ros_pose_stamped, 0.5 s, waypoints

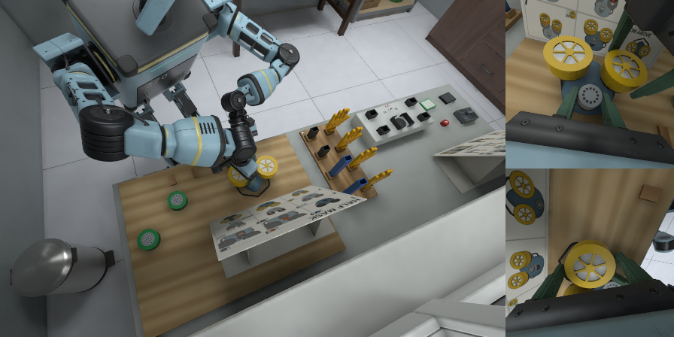R 561 -67 100, 0 0 -100, -100 0 0, 93. L 525 10 78, 69 -33 -65, -42 -91 1, 42. Base. Camera 780 -317 839, -24 36 -90, 72 69 8
right_pose: {position: {x: 0.5609, y: -0.0672, z: 0.0997}, orientation: {x: 0.708, y: -0.707, z: 0.002, w: 0.001}}
right_gripper: {position: 0.0933}
left_pose: {position: {x: 0.5253, y: 0.0098, z: 0.0783}, orientation: {x: 0.886, y: -0.194, z: 0.410, w: 0.095}}
left_gripper: {position: 0.0416}
base: {forward: 0.0000, left: 0.0000, turn_left: 0.000}

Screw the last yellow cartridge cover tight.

right_pose: {position: {x: 0.5599, y: -0.0666, z: 0.0998}, orientation: {x: 0.961, y: -0.277, z: 0.002, w: 0.000}}
left_pose: {position: {x: 0.5252, y: 0.0101, z: 0.0786}, orientation: {x: 0.886, y: -0.194, z: 0.410, w: 0.093}}
left_gripper: {position: 0.0317}
base: {forward: 0.0004, left: 0.0003, turn_left: 0.000}
